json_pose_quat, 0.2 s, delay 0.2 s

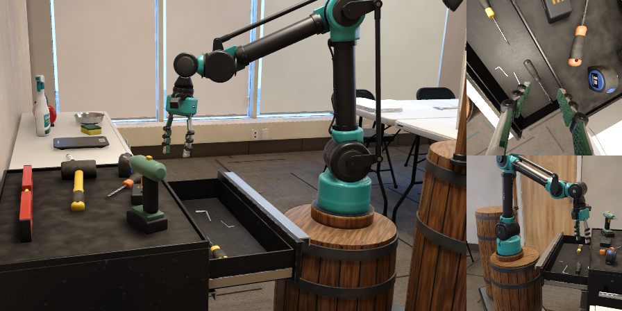R 670 229 219, 5 13 -99, 100 4 5, 56. Camera -149 1548 604, 42 -87 -25, -90 -44 3
{"arm": {"position": [0.670, 0.229, 0.219], "rotation": [0.030, -0.691, -0.719, -0.064], "gripper": 0.056}}

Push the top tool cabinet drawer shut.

{"arm": {"position": [0.611, 0.126, 0.203], "rotation": [0.065, -0.692, -0.708, -0.127], "gripper": 0.017}}
